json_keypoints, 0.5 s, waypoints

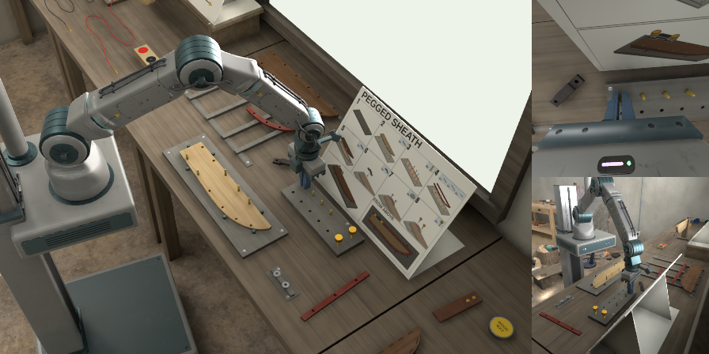R 634 -124 829, 0 0 -100, 22 -98 0, 5. Base. Camera 128 -1191 2190, 23 62 -75, 94 -35 -1
{"arm": {"points": [634.3, -123.9, 948.8, 631.3, -112.1, 828.7, 636.7, -136.2, 828.8]}, "base": [0.0, 0.0, 0.000]}

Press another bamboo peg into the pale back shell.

{"arm": {"points": [589.8, -111.0, 992.0, 587.1, -101.5, 872.0, 591.5, -121.0, 872.0]}}
